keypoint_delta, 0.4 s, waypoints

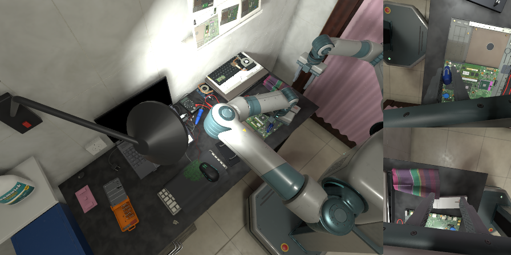R 545 983 785, 0 100 0, 64 0 -77, 60. L 345 1017 528, -1 100 0, -84 -1 54, 19. Base. Camera 1131, -5 88 47, 100 5 0

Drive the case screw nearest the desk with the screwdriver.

R500500500 L498505500519500491486499510 B500500500
